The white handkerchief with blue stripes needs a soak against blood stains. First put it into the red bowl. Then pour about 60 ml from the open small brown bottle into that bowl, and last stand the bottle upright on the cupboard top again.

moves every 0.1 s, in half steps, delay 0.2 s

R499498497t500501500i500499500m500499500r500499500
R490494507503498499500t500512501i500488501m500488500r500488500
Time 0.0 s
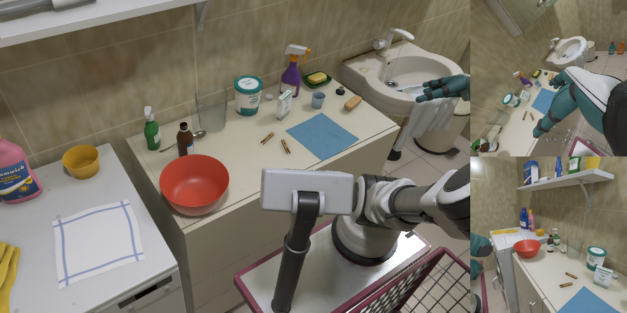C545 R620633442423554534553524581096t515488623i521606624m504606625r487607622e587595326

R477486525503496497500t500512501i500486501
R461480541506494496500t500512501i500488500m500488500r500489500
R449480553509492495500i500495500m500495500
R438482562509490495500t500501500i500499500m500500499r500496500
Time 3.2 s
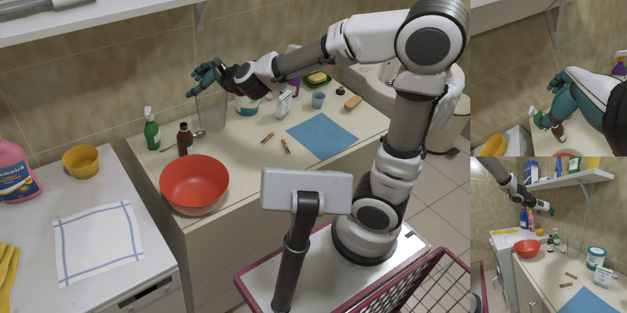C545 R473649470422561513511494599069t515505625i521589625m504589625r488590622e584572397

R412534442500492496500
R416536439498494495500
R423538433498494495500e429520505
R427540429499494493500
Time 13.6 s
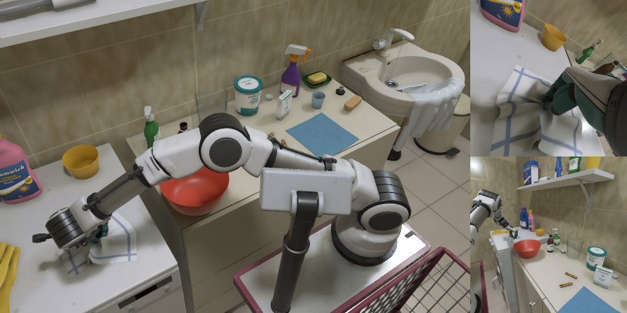C545 R408722391500600500490500600000t513538624i521548625m504550625r488546621e496631391

hold
R503504497
R505490498501502503500
R505474498500502504500
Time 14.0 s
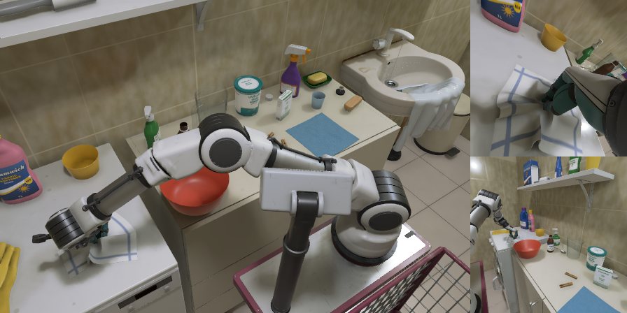C545 R408722391500600500490500600000t513538624i522548625m504550625r488547622e496631391

R503452499501504507500t508540477
R503434499502506510500
R503418499501506512500
R504406500501506512500
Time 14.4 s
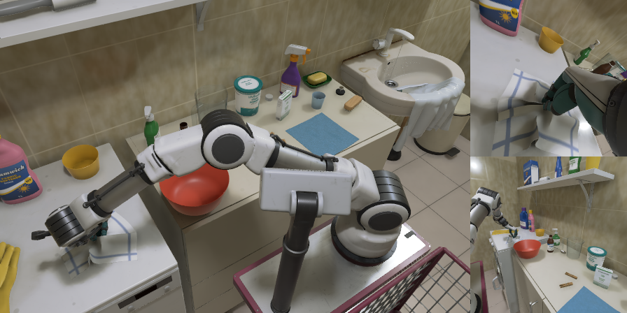C545 R408717391497600501492499600000t513538624i521548625m503550626r488547622e498628391

R506398501503508512500
R508396502502508514500
R515394505501508516500
R529402513502510519500
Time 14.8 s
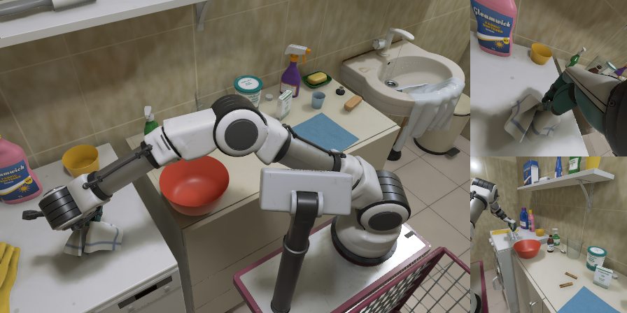C545 R408698391488599502497497600000t513539624i521548625m503550626r488547622e504618391

R549416527503512521500
R567438542503512521500
R580458550503512521500
R586474553503512521500
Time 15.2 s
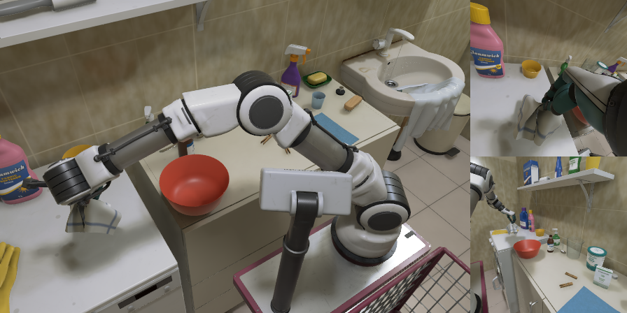C545 R414677394474597505505496600000t513539624i521547625m503550626r488547622e516604393

R589482555504512520500
R591484556502512519500
R589486555502512519500
R587486554502512519500
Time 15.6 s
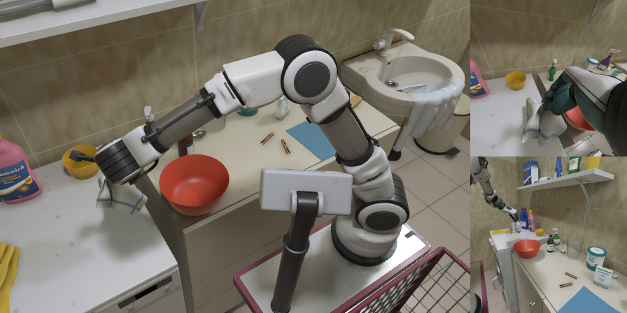C545 R431671407459591510514495599000t513539624i521547625m503550626r488547622e535588397

R587486556504512520500
R587486554504512520500
R586486553502512519500
R582486551502512519500
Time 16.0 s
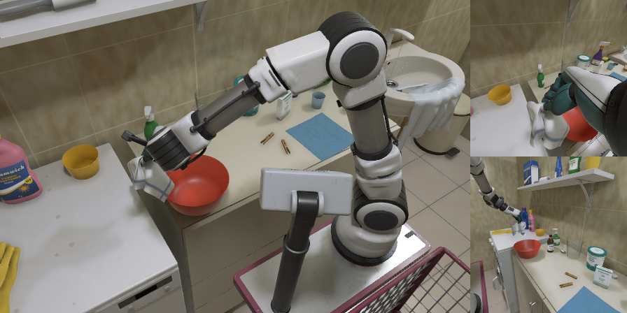C545 R447668418448584515522497597000t513539624i521547625m503550626r488547622e553579397

R570490544502510514500
R560490537503508512500
R546492528502506510500
R535494519501504507500
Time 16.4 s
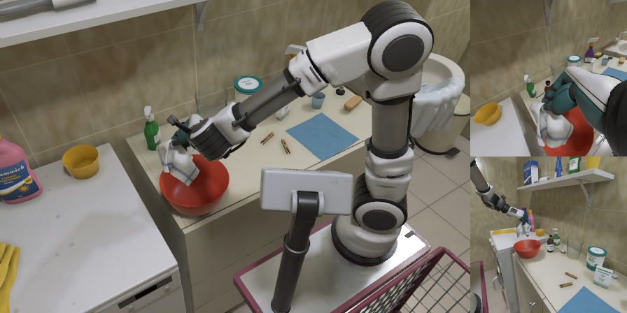C545 R466665431437575522532499595000t513539624i521547625m503550626r488547622e569574396

R520496509501504503500
hold
hold
hold
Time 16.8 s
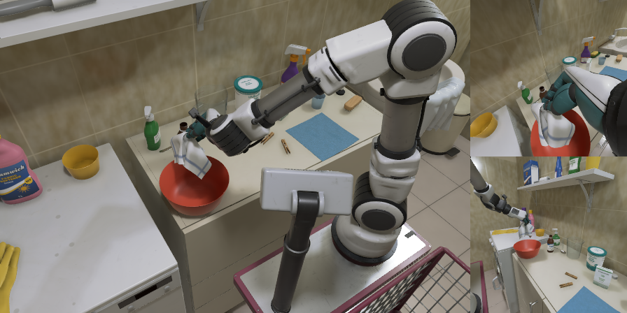C545 R474664437434571524535500594000t513539624i521547625m503550626r488547622e576573395

hold
hold
R499496497
R497498497
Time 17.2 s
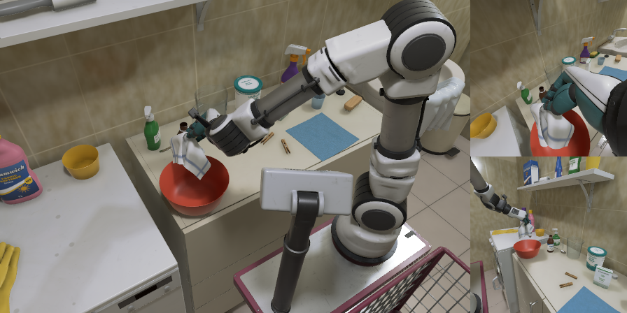C545 R474664436434571525535500594000t513539624i521547625m503550626r488547622e576573395

hold
R501498498501500503500
hold
R501496498500500500500
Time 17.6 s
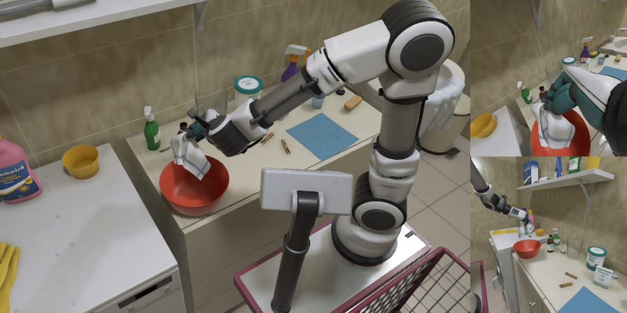C545 R473664436434571525535500594000t513539624i521547625m503550626r488547622e575573395

hold
hold
hold
hold
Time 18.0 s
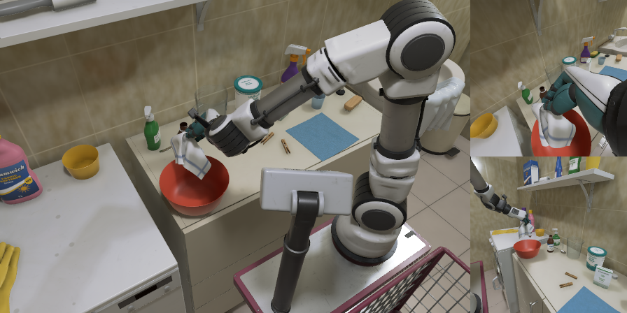C545 R473664436434571525535500594000t513539624i521547625m503550626r488547622e575573395

hold
hold
hold
hold
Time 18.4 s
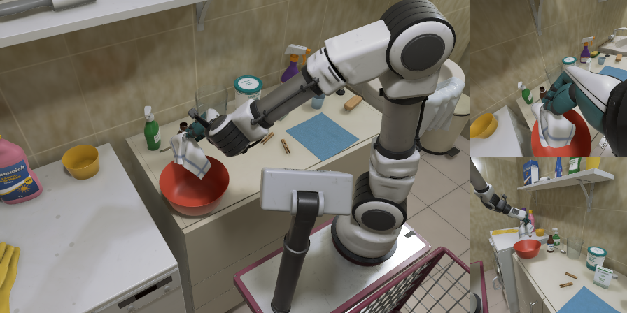C545 R473664436434571525535500594000t513539624i521547625m503550626r488547622e575573395

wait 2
R502520496
R501546498
R499566497499500497500
R499578497
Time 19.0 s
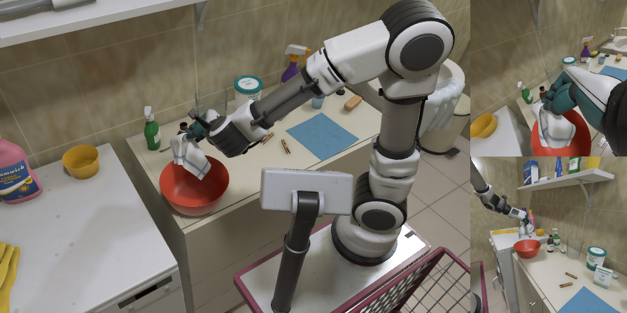C545 R474666436434571525535500594000t513539624i521547625m503550626r488547622e574573395

R499584497499500497500
R499588497499500497500
R497586497499500497500
R497588497499500497500
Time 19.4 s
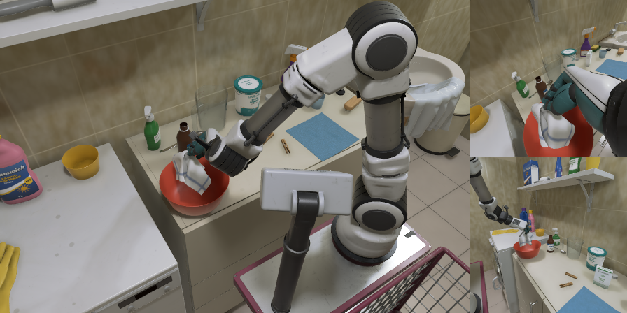C545 R473683436435572524535500594000t513539624i521547625m503550626r488547622e561576399

R499584497499500497500e422538512
R501572498499500497500
R501558498
R503544499
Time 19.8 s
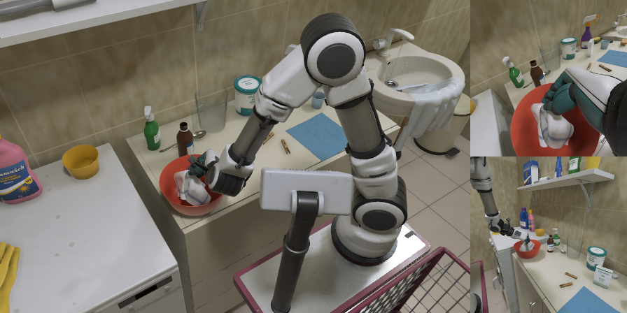C545 R473703436436573524535500594000t513539624i521547625m503550626r488547622e543584402

R503522499
hold
R501496498
hold
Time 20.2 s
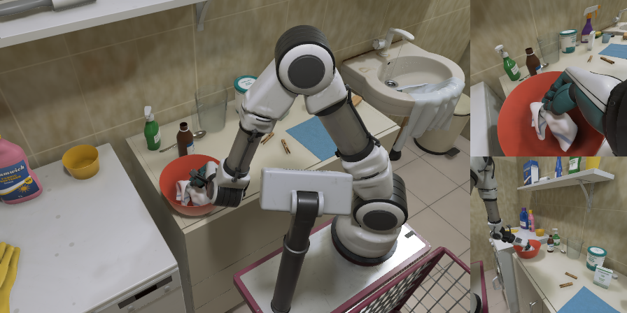C545 R473713436437574524535500594000t513539624i521547625m503550626r488547622e533590404

hold
Rt508539479i496477488m502487493
R501494498t505523491i499493497m501501499r498512503
Rt502485502i500526504m500529502r498532504
R501494498t502458501i500547502m500546500r499546500
R501494498t502451500i500542500m501538499r500533498
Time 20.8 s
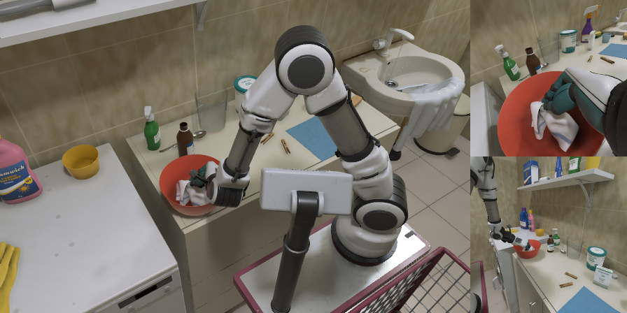C545 R473713436437574524535500594000t513539624i522548625m504551626r487550623e534589404

R501492498t501469498i499527496m501519498r502516497
R501490498t500489498m500508498r502509497
R503488499i499505499m500504499
R503486499
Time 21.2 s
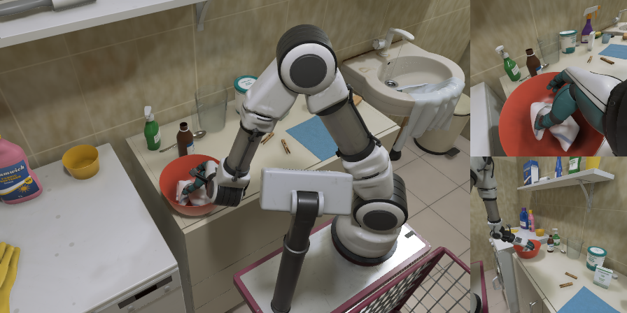C545 R473712436437574524535500594083t515496625i522594626m504595626r486594623e535589404

R501480498r500501500
R502464496500498500500
R506448496500494500500
R511430496500492500500
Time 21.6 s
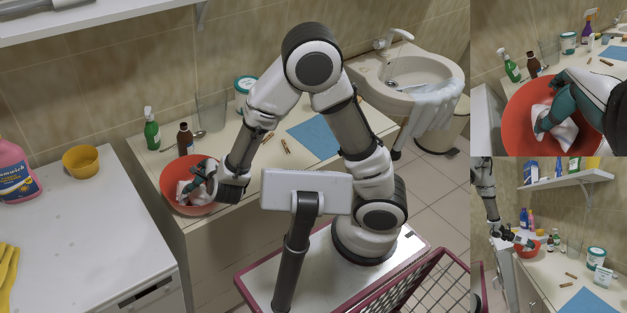C545 R473710436437574524535500594090t515494624i521599625m504599625r488600621e537587403

R514416498500492500500
R517412517501488503500
R516416542501484503500
R512440574501482503500
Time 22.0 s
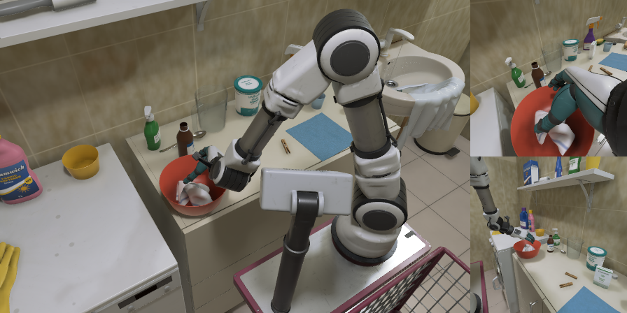C545 R475695435436574520530500595090t515494624i521599625m504599625r488600622e553579400

R509464599501482503500
R512482607501482503500
R521488607501482503500
R532494601501484503500
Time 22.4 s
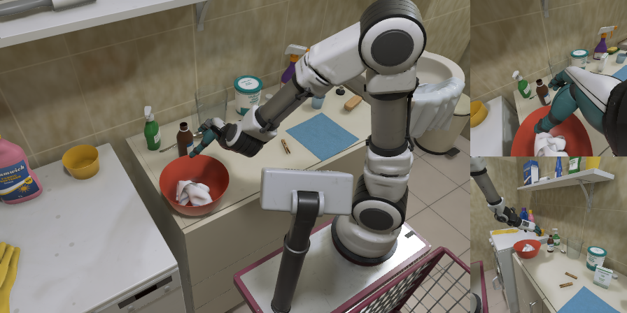C545 R477682450433573512518500598090t515494624i521599625m504599625r488600622e569574401

R542500599501484503500
R537520586501482503500
R529540571501482503500
R509556546499486502500
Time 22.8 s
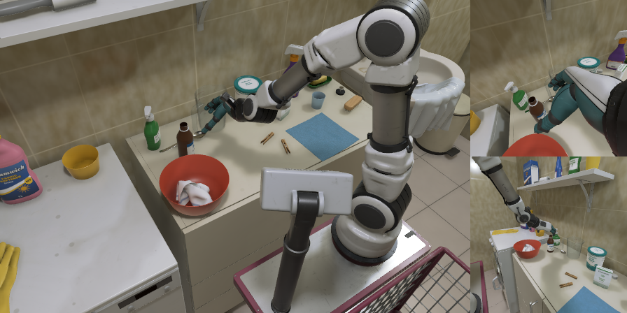C545 R483681473430572503504500600090t515494624i521599625m504599625r488600622e571575408

R487560514500490500500
R478556499502494501500
R480546495502496501500
R486526496
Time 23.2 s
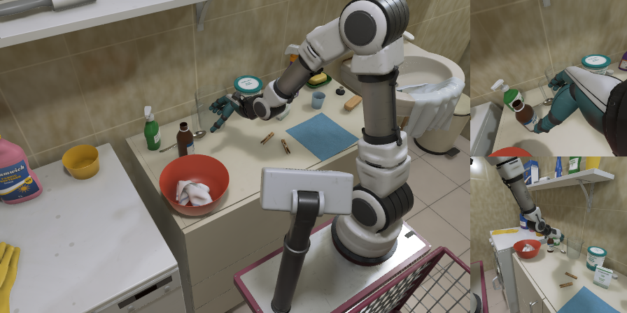C545 R485692484430571495494501600090t515494624i521599625m504599625r488600622e566579424

hold
hold
hold
hold
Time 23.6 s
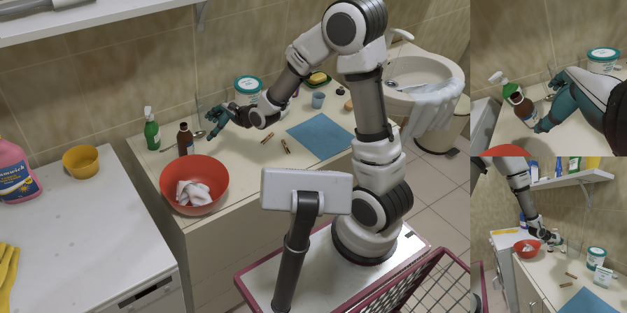C545 R482699484430571494492500600090t515494624i521599625m504599625r488600622e561583429

hold
R483514494
R464530492
R449544492
R442548491
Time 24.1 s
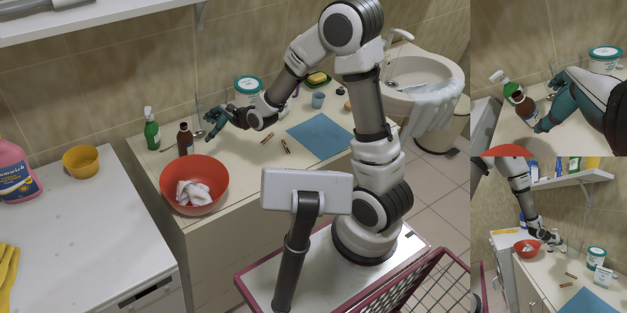C545 R479702483430571494492500600090t515494624i521599625m504599625r488600622e559584430

R440544492
R442536493
R452526493
R465518495
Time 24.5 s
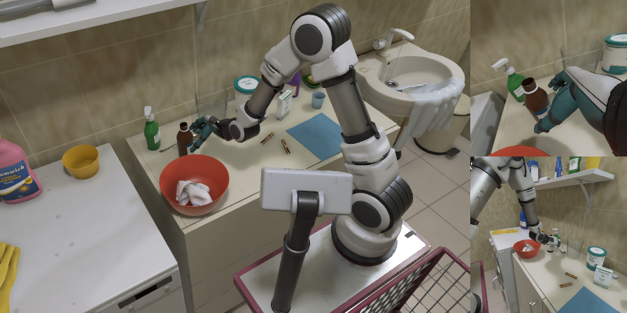C545 R468711482430571494492500600090t515494624i521599625m504599625r488600622e547592436

R482508496
R495500497
hold
hold
